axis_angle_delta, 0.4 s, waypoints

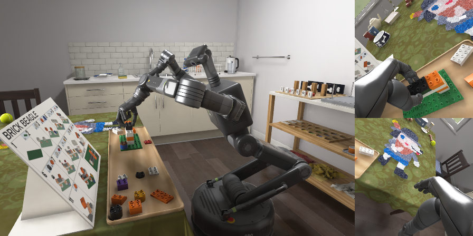R 473 -244 207, 0 0 -100, 100 0 0, 96, tips 15 -12 123, 21 106 124, 4 106 125, -13 107 122, -28 104 102. L 609 155 93, 1 -1 -100, -98 -18 -1, 26, tips 15 -24 124, 24 -65 125, 7 -66 125, -10 -42 56, -22 -42 51. Base. Camera 507 1195 403, -13 -96 -27, -99 14 -2

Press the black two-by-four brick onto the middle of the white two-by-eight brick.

right position: 0.0 0.0 -0.1; rotation: -0.86 0.49 -0.11 0.1
left position: 0.0 0.0 -0.4; rotation: -0.49 -0.42 -0.76 0.1; gripper: 1.2; thumb: 0.2 -1.9 -0.5; index: -0.1 1.1 -0.3; middle: -0.1 0.9 -0.3; ring: 0.0 0.1 0.1; little: 0.1 0.0 0.0
